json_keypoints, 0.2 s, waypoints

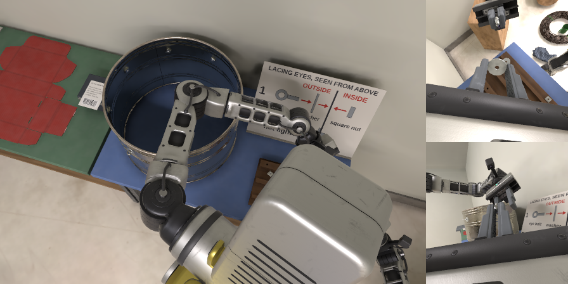R 409 -131 217, 10 86 51, 99 -12 0, 6. L 435 -34 221, -6 -74 -66, -85 39 -35, 30. Base. Camera -7 46 1117, 32 25 -91, 64 -77 1
{"right": {"points": [397.5, -233.4, 155.7, 396.5, -129.1, 216.5, 422.4, -132.1, 216.5]}, "left": {"points": [442.2, 55.4, 300.7, 413.1, -24.2, 212.1, 456.1, -43.6, 229.8]}, "base": [0.0, 0.0, 0.000]}

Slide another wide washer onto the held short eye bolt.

{"right": {"points": [401.4, -197.8, 156.2, 403.6, -93.7, 216.6, 423.6, -96.0, 216.5]}, "left": {"points": [438.5, 85.4, 316.1, 419.9, -11.5, 247.1, 434.9, -19.8, 257.6]}, "base": [-0.1, 0.0, 0.000]}
